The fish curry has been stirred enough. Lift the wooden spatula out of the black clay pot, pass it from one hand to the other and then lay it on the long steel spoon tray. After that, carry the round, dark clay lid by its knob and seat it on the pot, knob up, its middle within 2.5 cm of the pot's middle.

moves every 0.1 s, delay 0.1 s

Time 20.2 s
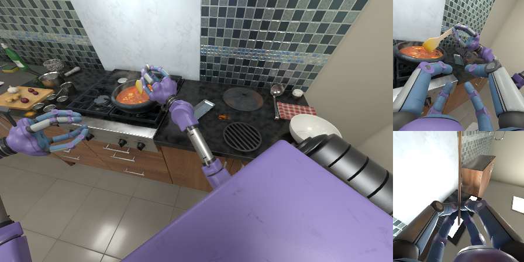C549 R443578408434466567467433434006t500489678i514502678m501514678r489500677 L389599346577512562538412471050t500535679i534500679m500466679r466500679

R485500484514494486500t501520487i473491482m494473482
R486502484514494486500
R487503484513494487500
R486504484513495487500
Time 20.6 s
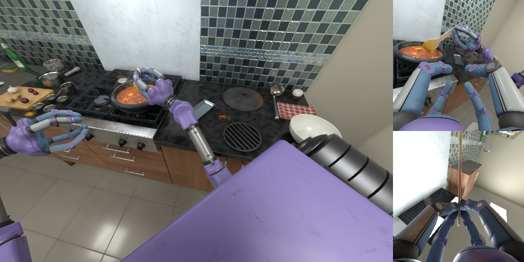C549 R437579400423469555462454420006t500489679i514502678m501514678r489500677 L389599346577512562538412471050t500535679i534500679m500466679r466500679

R487506485513495487500
R488508485513495487500t501520487i473490482
R489509485513494486500t501520487
R489509485513494486500t501520487r524504483
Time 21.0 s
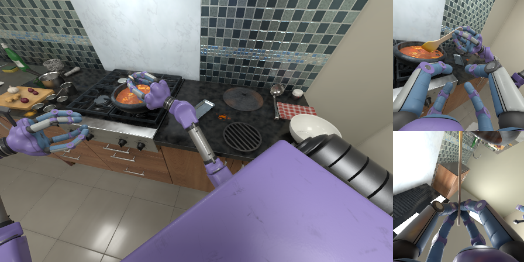C549 R431582393414475544461478411006t500489679i514502678m501514678r488499677 L389599346577512562538412471050t500535679i534500679m500466679r466500679

R489510485513495487500t501520487i473489482
R490512486513495487500t501520487
R491513487513495487500t501520487
R493515487513495487500t501520487
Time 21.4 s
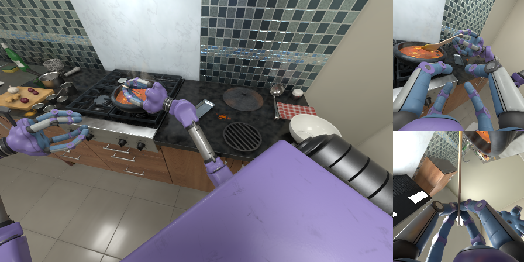C549 R427587387407485534465503406006t500489679i514502678m501514678r488500677 L389599346577512562538412471050t500535679i534500679m500466679r466500679

R493516487513495487500t501520487m494474483
R494519488513494487500t502520487
R495522489513494486500t502520487m493474483
R496525490513495486500t502520487i473488482
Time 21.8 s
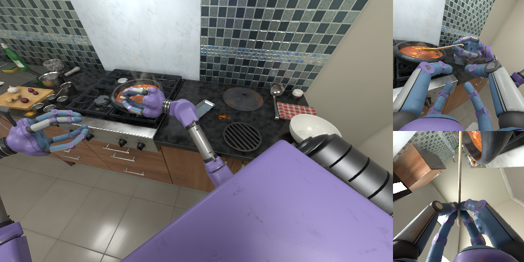C549 R424596381403497525475527407006t500489679i514502678m501514678r488500677 L389599346577512562538412471050t500535679i534500679m500466679r466500679

R497526490512495487500t502520487
R498526492511496489500t502520487r524505483
R498523494510496490500t502520487
R499518495507497492500t502520487
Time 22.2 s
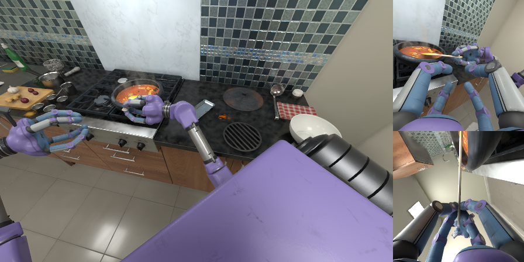C548 R423607378403510520487545412006t500489679i514502678m501514678r488500677 L389599346577512562538412471050t500535679i534500679m500466679r466500679

R500513496505498494500t502520487
R500508498t502520487
Rt502520486i473487481
Rt502521486
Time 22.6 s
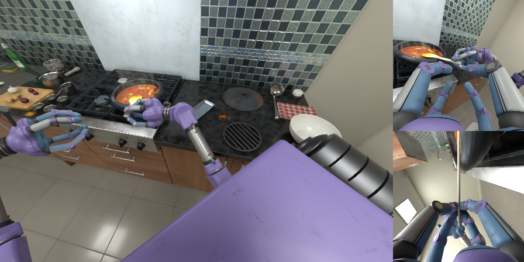C549 R423611377403514519490550414006t500489679i514501678m501514678r489500677 L389599346577512562538412471050t500535679i534500679m500466679r466500679

Rt502521486
Rt501518489i476490484m496478486r521504486
Rt501508496i490496495m497490495r509502495
Rt500499500i501500500m500501500r499500500
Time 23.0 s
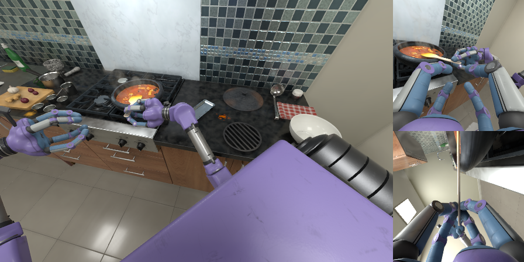C549 R423611377403514519491550414007t500488679i514501678m501515678r488499677 L389599346577512562538412471050t500535679i534500679m500466679r466500679

Rt500497500i503500500m500503500r497500500
Rt500496499i504499499m499504499r496500499
Rt500486500i514498499m498514499r485501500
Rt500480500i523498499m498524500r477501501
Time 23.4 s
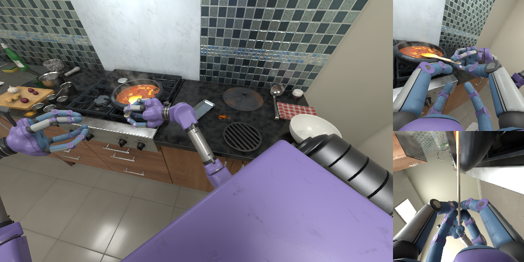C549 R423611377403514519491550414019t500482679i520501678m501520678r483499677 L389599346577512562538412471050t500535679i534500679m500466679r466500679

Rt500481500i516499501m499516501r482501502
Rt500491500i507500501m500507501r490500501
Ri500500501m500500501
hold
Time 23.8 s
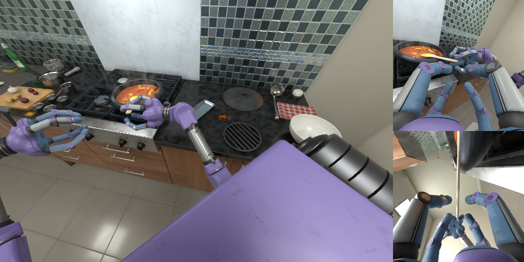C549 R423611377403514519491550414051t500465679i535500679m500535679r465500678 L389599346577512562538412471050t500535679i534500679m500466679r466500679

hold
R514499497t500498500i502500500m500502500r498500500 L508504509
R528496494501500499500 L516507517500500501500
R532485494501502495500 L522509522500500502500
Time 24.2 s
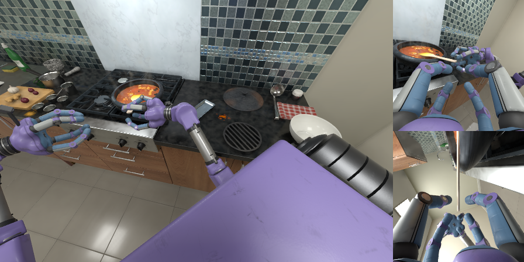C549 R428610376403515519491550414054t500463679i536500679m500536679r464500678 L392600350577513562538412471050t500535679i534500679m500466679r466500679

R524474496502503490500 L521509522500500502500
R508469505503503486500 L521510523500500502500
R496470515503502483500 L522509524500500502500
R488472520502500481500 L520510523500500502500
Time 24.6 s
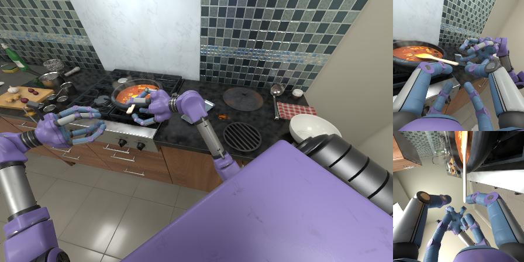C549 R434600377408532524497555416055t500463679i537500679m500537679r463500678 L401604359577515562540413470050t500535679i534500679m500466679r466500679

R487475521501498481500 L520510522500500502500
R487478521501496481500 L521509521499500502500
R488481520501495481500 L518508520500500502500
R491482519501493482500 L511505512500500502500
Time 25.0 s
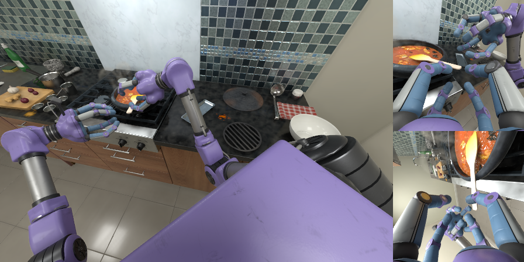C549 R429591386419555520516554417055t500463679i537500679m500537679r463500678 L410608368577517561542414470050t500535679i534500679m500466679r466500679

R493483518501492483500
R495484519501490483500
R497485519500489484500
R501486521499488486500
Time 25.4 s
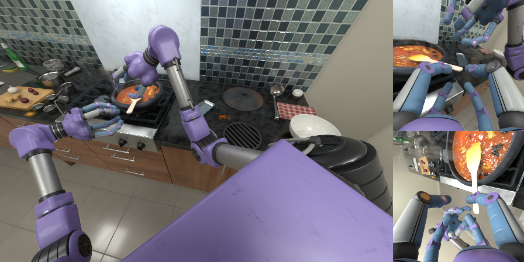C549 R427585394432573510540548422055t500463679i537500679m500537679r463500678 L411609369577518561543415471050t500535679i534500679m500466679r466500679

R503488521498488488500
R505491519498489490500
R506493516498490493500
R505496509498494496500
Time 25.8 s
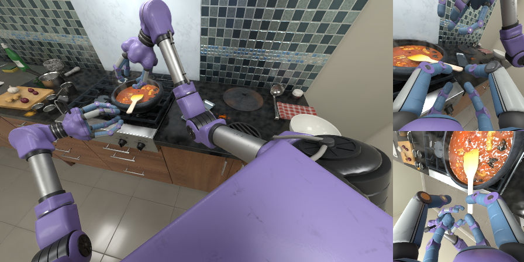C549 R429581401443582496560538429055t500463679i537500679m500537679r463500678 L411609369577518562543415471050t500535679i534500679m500466679r466500679

R502499503
hold
R500500500
L501500502
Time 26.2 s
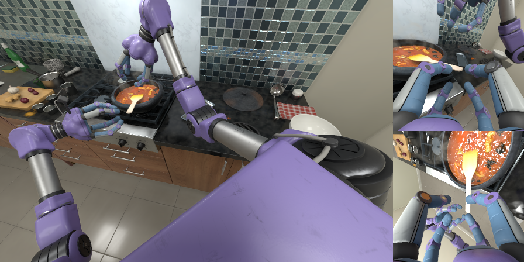C549 R429581402444583495561536430055t500463679i537500679m500537679r463500678 L411609369577518561543415470050t500535679i534500679m500466679r466500679

L508502508
L516505515501500500500
L520506519502500501500
L518506518
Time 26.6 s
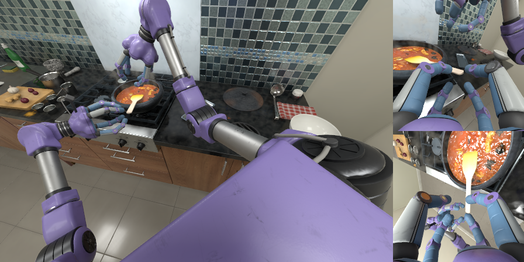C549 R429581402444583495561536430055t500463679i537500679m500537679r463500678 L416611375577517561544415469050t500535679i534500679m500466679r466500679

L515505515501499500500
L512505511
L506503506
hold
